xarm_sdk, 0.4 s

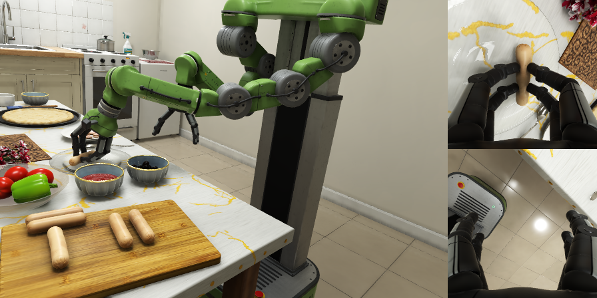R 317 -219 810, 12 -1 -99, 63 -77 9, 126, tips 18 -74 147, 18 74 147, -18 74 147, -18 -74 147. L 648 -217 792, 30 -32 -90, 43 -79 43, 9, tips 18 14 145, 18 -12 145, -18 -12 145, -18 14 146. Camera 1030 689 1151, -69 -65 -31, -71 70 11
right.set_servo_cartesian([317.2, -219.2, 810.2, 175.0, -5.1, 39.6])
right.set_gripper_position(850)
right.move_thumb(18.4, -73.8, 146.7)
right.move_index(18.4, 73.6, 146.7)
right.move_middle(-18.4, 73.6, 146.7)
right.move_ring(-18.4, -73.6, 146.7)
left.set_servo_cartesian([647.7, -216.8, 792.0, 154.5, -5.7, 31.4])
left.set_gripper_position(63)
left.move_thumb(18.4, 13.6, 145.3)
left.move_index(18.4, -11.7, 145.4)
left.move_middle(-18.4, -12.5, 145.3)
left.move_ring(-18.4, 13.6, 145.6)

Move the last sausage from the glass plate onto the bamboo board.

right.set_servo_cartesian([316.9, -219.2, 810.4, 174.9, -5.1, 39.6])
left.set_servo_cartesian([648.6, -196.6, 850.9, 154.5, -5.8, 31.3])
left.set_gripper_position(0)
left.move_thumb(18.4, 6.2, 143.3)
left.move_index(18.4, -1.2, 141.6)
left.move_middle(-18.4, -2.6, 141.2)
left.move_ring(-18.4, 2.3, 141.7)
